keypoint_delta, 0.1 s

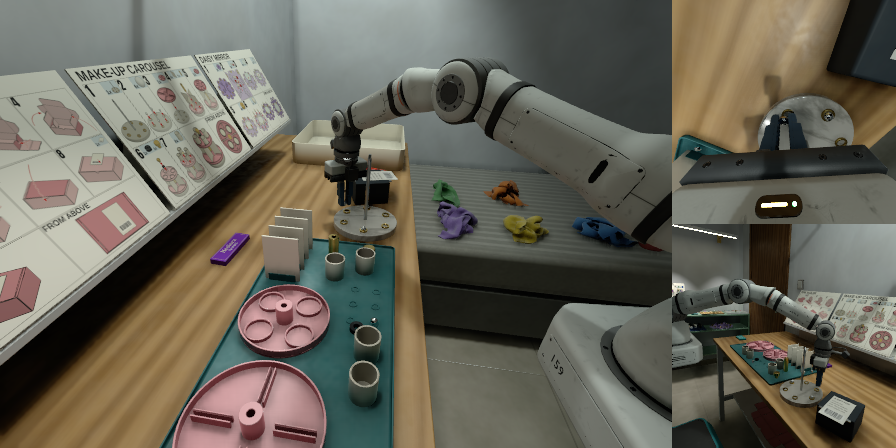R 35 427 884, 0 100 -1, 90 0 44, 12. Camera 483, 1 50 87, 100 -2 0

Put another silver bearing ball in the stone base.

R507511499511501505489500495
